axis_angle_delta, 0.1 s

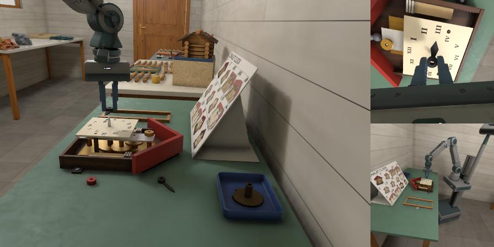R 544 58 960, 0 0 -100, -98 19 0, 17. Base. Camera 414 -680 1186, 41 84 -35, 90 -42 5

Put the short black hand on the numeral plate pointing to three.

position: -0.1 0.8 -0.8; rotation: 0.82 0.20 0.53 0.5; gripper: 0.0
base: 0.0 0.0 0.0
